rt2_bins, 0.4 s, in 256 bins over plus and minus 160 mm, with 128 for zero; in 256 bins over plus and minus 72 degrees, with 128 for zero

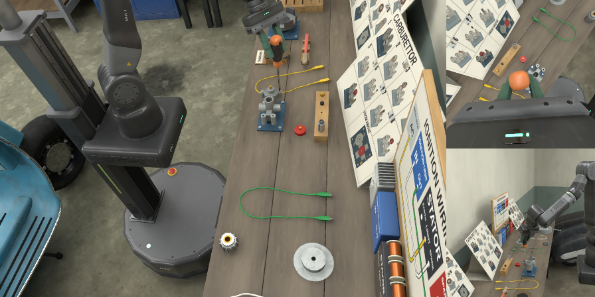R 508 126 1063, 33 -38 -86, -76 -66 0, 33. Base. Camera 635 -717 1732, -25 57 -78, 97 18 -18

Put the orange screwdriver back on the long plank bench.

0 125 127 150 129 127 132 202 128 128 128
